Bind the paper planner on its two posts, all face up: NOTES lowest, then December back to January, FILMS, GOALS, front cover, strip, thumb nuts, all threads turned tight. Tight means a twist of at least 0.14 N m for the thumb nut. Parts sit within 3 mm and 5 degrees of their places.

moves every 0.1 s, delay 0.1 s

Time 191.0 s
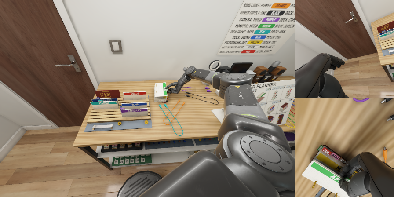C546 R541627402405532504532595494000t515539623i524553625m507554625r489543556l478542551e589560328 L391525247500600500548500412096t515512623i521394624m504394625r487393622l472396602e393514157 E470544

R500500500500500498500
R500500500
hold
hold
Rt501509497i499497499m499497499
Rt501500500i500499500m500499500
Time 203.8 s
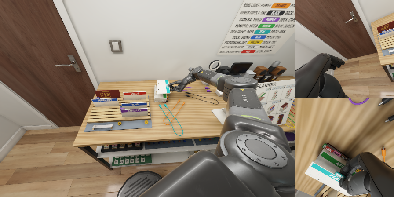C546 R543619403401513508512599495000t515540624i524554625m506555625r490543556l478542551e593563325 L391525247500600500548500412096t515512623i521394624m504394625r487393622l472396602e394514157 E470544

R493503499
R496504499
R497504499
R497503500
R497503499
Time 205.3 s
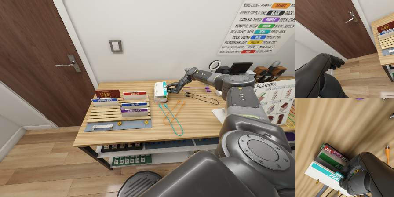C546 R541624402403521508521598495000t515540624i524554625m506555625r490543556l478542551e592562326 L391525247500600500548500412096t515512623i521394624m504394625r487393622l472396602e394514157 E470544

hold
hold
R499501500499500495500
R499503501499500491500
R498503501500500490500
R499503500500500491500
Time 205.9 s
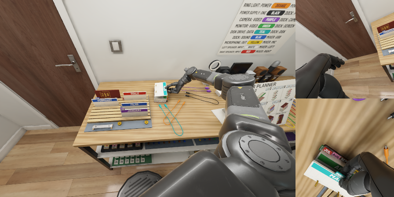C546 R540625403404529508528596494000t515540624i524554625m506555625r490543556l478542551e591561326 L391525247500600500548500412096t515512623i521394624m504394625r487393622l472396602e394514157 E470544

R499501500500500494500
hold
hold
Rt502513496i498493498m499494497
Rt500504499i499498499m500498499
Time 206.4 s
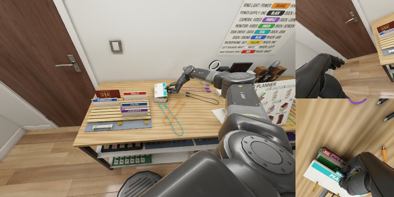C546 R540626403407535508535594494000t515540624i524554626m506554625r490543556l478542551e590560327 L391525247500600500548500412096t515512623i521394624m504394625r487393622l472396602e394514157 E470544

Rt500499500i500501500m500501500
Rt500499500m500502500
Rt500498500i500502500m500502500
Ri500502500m500503500
Rt500497499i500503500m500504500
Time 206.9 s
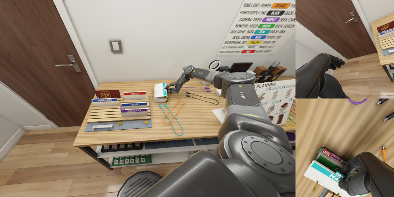C546 R540626403407535508535594494004t514537625i524556626m506556624r490543556l478542551e590560327 L391525247500600500548500412096t515512623i521394624m504394625r487393622l472396602e394514157 E470544

Rm500505501
Rt500499500
Rm501506501
Rm501506501
hold
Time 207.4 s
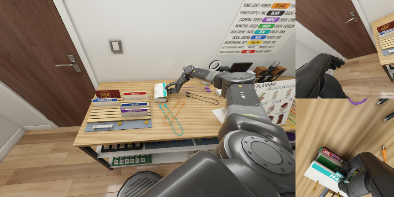C546 R540626403407535508535594494007t514535625i524559626m506557624r490543556l478542551e590560327 L391525247500600500548500412096t515512623i521394624m504394625r487393622l472396602e394514157 E470544

R501501500m501506502
R508500500
R515498499m500507503
R517494498501498498500
R510486496503496497500m500500501
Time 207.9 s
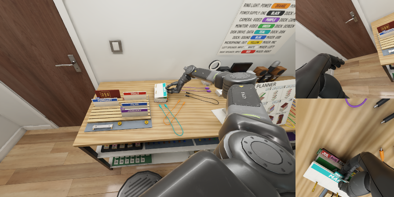C546 R544626402407536508535593494010t514536625i524559626m507563626r490543556l478542551e593559325 L391525247500600500548500412096t515512623i521394624m504394625r487393622l472396602e394514157 E470544

R489473493507491494500m500495499
R467462489510487491500t500499500
R450458487513483488500r500499502l500499501
R443462485515481486500r500498506l500498505
R438472484516480484500r500498504l500499504e483480512
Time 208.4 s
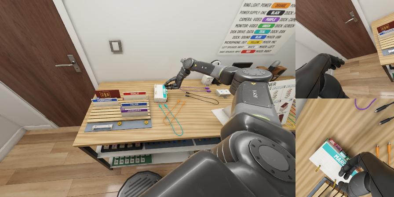C546 R532611397413549495548586517009t514535625i524559626m507559625r490543557l478541551e594551325 L391525247500600500548500412096t515512623i521394624m504394625r487393622l472396602e393514157 E470544

R436481483517479484500r500498507l501499506e475481515
R434489482517478484500e469483518
R435493482517479484500t501500500r500499505l501499504e462485519
R435496481517479484500r500500502l500500502e455485519
R434495481517478484500
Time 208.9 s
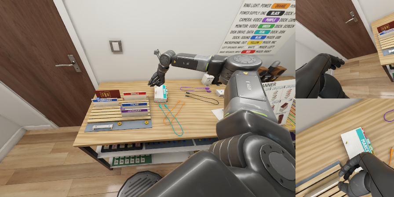C546 R501605388436575485555559559009t515535625i524559626m507559625r490540565l479539559e578542333 L391525247500600500548500412096t515512623i521394624m504394625r487393622l472396602e394514157 E470544

R435496480517479484500
R434495480517479484500
R435496480517479484500
R435497480517478484500e432485501
R435497480517478484500
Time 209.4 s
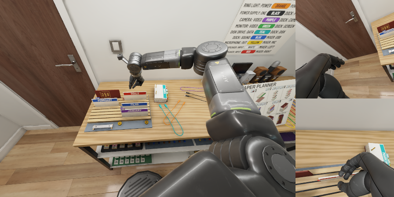C546 R469603379465593491538523590009t515535625i524559626m507559625r490540566l479539559e546535339 L391525247500600500548500412096t515512623i521394624m504394625r487393622l472396602e394514157 E470544

R437497479517479484500
R440501479516480485500
R446507481515482487500
R456514485512485489500
R467519489510488492500
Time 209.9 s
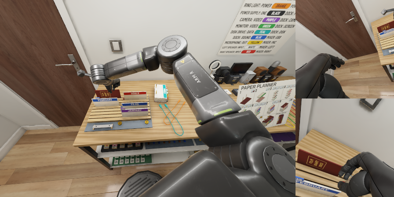C546 R439604370492599511506490599009t515535625i524559626m507559625r490540566l479539559e515535333 L392525247500600500548500412096t515512623i521394624m504394625r487393622l472396602e395513157 E470544

R478520493507492495500e475519491
R486517495504495497500e486521496
R494510498502497499500
hold
hold
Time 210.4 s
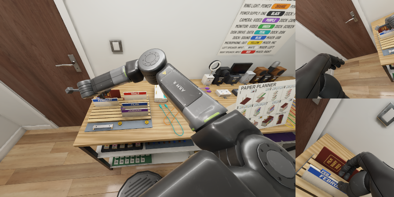C546 R430613368499598519493481598009t515535625i524559626m507559625r490540566l479539559e507542330 L392525247500600500548500412096t515512623i521394624m504394625r487393622l472396602e395513157 E470544

hold
hold
R500499500
R500500500
R501506500
R502512500500501499500
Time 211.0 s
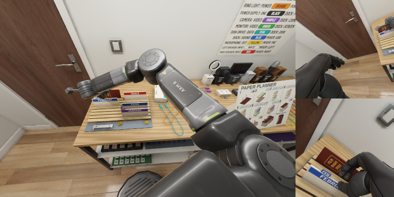C546 R430613368498598519493481598009t515535625i524559626m507559625r490540566l479539559e507542330 L392525247500600500548500412096t515512623i521394624m504394625r487393622l472396602e395513157 E470544

R501514501
R501511501
R501509500
R501507500
R501504500
